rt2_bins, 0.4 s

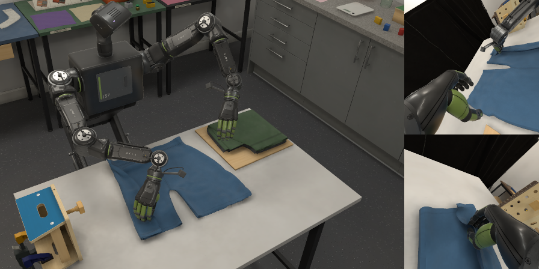R 643 -127 21, 10 -13 -99, 61 -78 17, 5, tips 17 46 117, 21 62 123, 4 69 123, -12 72 122, -27 74 110. L 540 272 195, 17 -17 -97, -69 69 -24, 62, tips 15 -8 125, 21 -85 125, 4 -85 125, -13 -86 121, -28 -88 109. Base. Camera 1663 -645 1315, -64 46 -62, 56 83 5

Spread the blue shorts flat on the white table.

0 127 130 127 132 130 128 238 127 120 133 128 129 130 128 127 129 128 123 128 128 122 128 128 128 128 128 128 128 90 128 128 128 128 128 128 128 128 128 128 128 128 128 128 128 128 128 128
